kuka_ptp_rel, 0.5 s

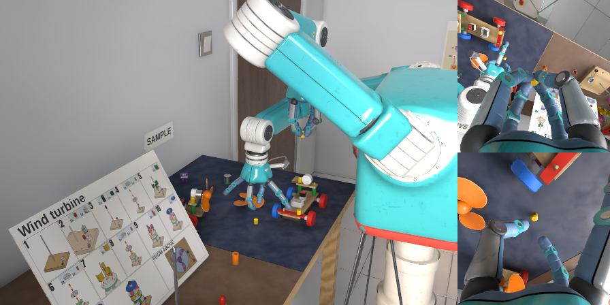R joints 77 17 -74 86 76 -87 -6, 419 10 64, 0 0 -100, 4 100 0, 22, tips 0 -18 123, 96 0 108, 0 18 123, -96 0 108. L joints 127 55 -84 127 -52 77 -109, 268 100 328, 1 0 -100, -93 38 -1, 7, tips 0 10 123, 10 0 123, 0 -10 123, -11 0 123. Torso joints 424. Base. Camera -31 1108 689, 41 -84 -37, -90 -43 -1

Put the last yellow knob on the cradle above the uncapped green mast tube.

R: PTP_REL {A1 -3.45, A2 -1.75, A3 -2.79, A4 -3.76, A5 -2.83, A6 4.39, A7 -2.04}
R: GRIP(22.8)
L: PTP_REL {A1 -0.04, A2 0.01, A3 -0.03, A4 0.08, A5 -0.06, A6 -0.07, A7 0.04}
L: GRIP(0.0)
L: SET_thumb({thumb_x 0.0, thumb_y -1.0, thumb_z -1.1})
